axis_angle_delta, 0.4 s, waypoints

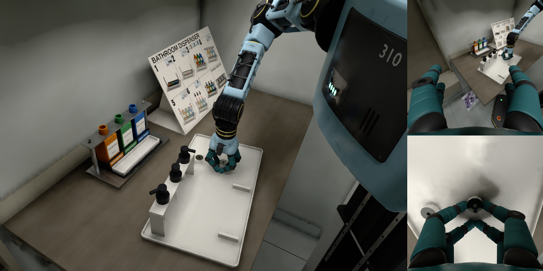R 239 -288 878, 0 0 -100, -89 46 0, 20, tips 19 -18 130, 19 18 130, -19 7 126, -19 -7 126. L 325 284 1238, 37 -85 -37, -92 -37 -8, 112, tips 19 66 131, 19 -66 131, -19 -66 131, -19 66 131. Base. Camera 374 332 1506, -9 -77 -63, -100 7 5

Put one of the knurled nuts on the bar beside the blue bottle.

right position: 0.1 0.0 0.6; rotation: 0.17 -0.96 0.22 0.1; gripper: 0.5; thumb: 0.0 1.0 -0.3; index: 0.0 -1.6 -0.5; middle: 0.0 -0.4 -0.1; ring: 0.0 0.4 -0.1
left position: 0.0 0.0 0.0; rotation: -0.36 -0.93 -0.06 0.1
base: 0.0 0.0 0.0
